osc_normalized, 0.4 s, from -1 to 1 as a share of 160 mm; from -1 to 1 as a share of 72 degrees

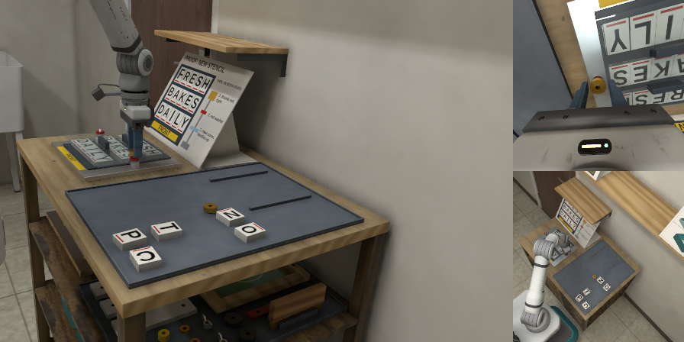R 538 283 60, 0 0 -100, 15 99 0, 38. Base. Camera 72 -747 434, 61 71 -35, 78 -62 9

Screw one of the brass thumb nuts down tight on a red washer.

[0.000, -0.002, 0.000, -0.001, -0.005, 0.186, 0.31, 0.000, 0.000, 0.000]
